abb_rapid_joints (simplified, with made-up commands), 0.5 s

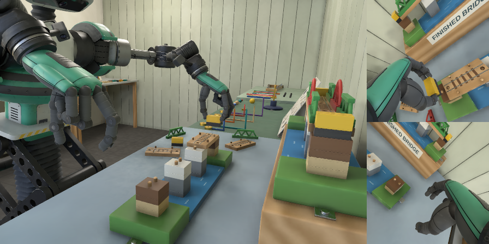R joints 67 87 -48 127 75 -66 31, 467 -293 204, 1 0 -100, 98 19 1, 65, tips 16 6 124, 24 87 125, 6 86 125, -10 41 65, -21 39 60. L joints 91 61 -81 118 55 -73 61, 534 194 156, 1 1 -100, -100 -1 -1, 39, tips 15 -19 124, 23 -74 125, 6 -74 125, -10 -43 56, -22 -42 51. Torso joints 216. Base. Camera 770 -601 331, -38 89 -23, 92 40 2
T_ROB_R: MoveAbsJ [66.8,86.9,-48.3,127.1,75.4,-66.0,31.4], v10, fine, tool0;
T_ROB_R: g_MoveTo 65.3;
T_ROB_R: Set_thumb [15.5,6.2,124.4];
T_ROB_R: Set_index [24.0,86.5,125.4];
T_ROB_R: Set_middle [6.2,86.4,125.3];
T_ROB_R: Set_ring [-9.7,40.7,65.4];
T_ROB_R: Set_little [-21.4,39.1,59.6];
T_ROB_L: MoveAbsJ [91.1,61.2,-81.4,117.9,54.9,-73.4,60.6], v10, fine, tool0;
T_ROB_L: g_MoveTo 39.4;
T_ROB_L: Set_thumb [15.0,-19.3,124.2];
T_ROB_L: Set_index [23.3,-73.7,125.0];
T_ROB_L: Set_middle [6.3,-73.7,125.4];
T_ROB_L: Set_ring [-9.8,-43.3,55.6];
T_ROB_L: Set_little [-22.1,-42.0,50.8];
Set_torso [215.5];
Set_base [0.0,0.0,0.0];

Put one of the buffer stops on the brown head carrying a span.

T_ROB_R: MoveAbsJ [66.8,86.8,-48.3,127.1,75.3,-66.0,31.4], v10, fine, tool0;
T_ROB_R: g_MoveTo 65.1;
T_ROB_R: Set_thumb [15.6,6.9,124.4];
T_ROB_R: Set_index [24.0,86.7,125.4];
T_ROB_R: Set_middle [6.2,86.6,125.3];
T_ROB_R: Set_ring [-9.8,40.7,65.2];
T_ROB_R: Set_little [-20.8,39.1,59.1];
T_ROB_L: MoveAbsJ [89.7,61.1,-82.1,118.6,53.3,-72.8,61.9], v30, fine, tool0;
T_ROB_L: g_MoveTo 24.4;
T_ROB_L: Set_thumb [16.2,-31.6,122.1];
T_ROB_L: Set_index [22.7,-67.3,124.0];
T_ROB_L: Set_middle [6.2,-66.9,123.8];
T_ROB_L: Set_ring [-9.9,-43.7,55.4];
T_ROB_L: Set_little [-21.6,-41.6,51.2];
Set_base [0.0,0.1,0.0];
